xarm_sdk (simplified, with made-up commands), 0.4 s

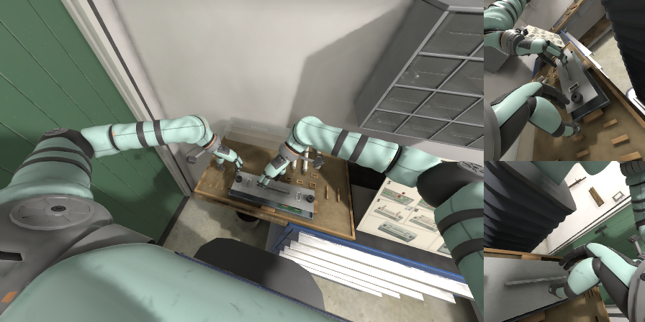R 364 18 1079, 0 1 -100, -74 68 1, 37, tips 12 15 105, 20 64 106, 6 65 105. L 376 174 1072, 0 1 -100, -24 97 1, 37, tips 13 -14 105, 20 -64 105, 6 -64 105. Base. Head 18 52. Camera 66 25 1561, 58 19 -79, 31 -95 0
right.set_servo_cartesian([363.6, 17.9, 1078.5, 179.7, 0.7, -132.5])
right.set_gripper_position(390)
right.move_thumb(12.1, 14.6, 104.6)
right.move_index(19.8, 63.8, 105.7)
right.move_middle(5.5, 64.5, 105.3)
left.set_servo_cartesian([375.9, 174.1, 1072.4, 179.7, 0.1, -166.1])
left.set_gripper_position(395)
left.move_thumb(12.9, -14.2, 104.8)
left.move_index(19.9, -64.1, 105.4)
left.move_middle(5.7, -64.3, 105.2)
base.move(0.0, 0.0, 0.0)
head.move(18.1, 52.0)

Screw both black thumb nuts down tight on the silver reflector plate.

right.set_servo_cartesian([363.4, -14.6, 1078.9, 179.8, -0.1, -102.1])
right.set_gripper_position(389)
right.move_thumb(12.2, 14.7, 104.6)
right.move_index(19.8, 63.7, 105.7)
right.move_middle(5.5, 64.6, 105.3)
left.set_servo_cartesian([363.5, 132.2, 1067.6, 179.9, 0.1, -173.4])
left.set_gripper_position(399)
left.move_thumb(13.0, -14.0, 104.8)
left.move_index(20.0, -64.1, 105.3)
left.move_middle(5.7, -64.4, 105.2)
base.move(0.0, 0.2, 0.0)
head.move(18.0, 52.0)
